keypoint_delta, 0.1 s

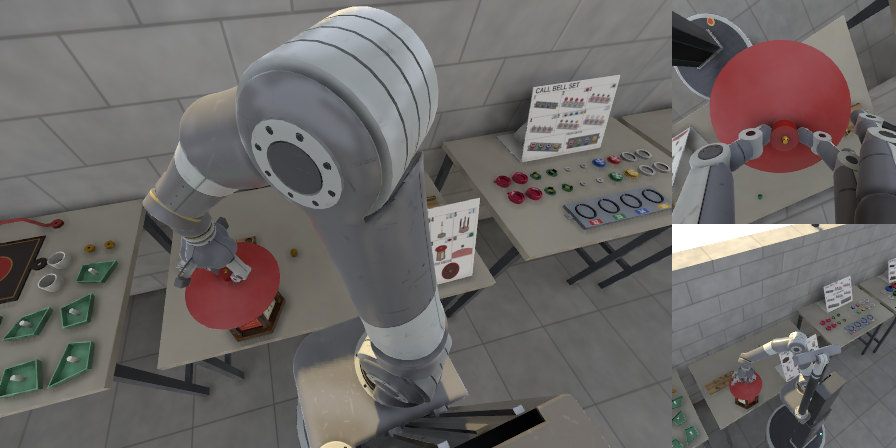R -279 633 305, -5 100 1, -94 -5 33, 30, tips 0 -28 175, 30 95 176, 0 26 177, -30 95 176. Base. Camera 1681, 0 81 58, 100 0 0

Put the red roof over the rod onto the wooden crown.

R501513500486500505513501495t500526490i500500500m500462482r500500500 B500500500
